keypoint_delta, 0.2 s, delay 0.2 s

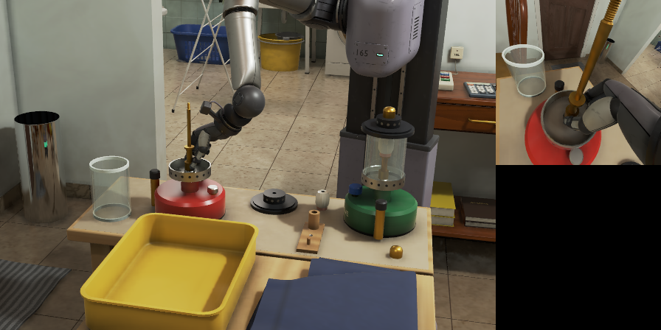R -120 596 1500, -43 84 -32, -44 11 89, 9, tips 11 23 105, 13 51 105, 6 38 53, -9 36 47. Base. Camera 720, 1 37 93, 100 -2 0

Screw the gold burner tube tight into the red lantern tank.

R508500483474501537492499524t505513496i501491497m500500500r500500500 B500500500
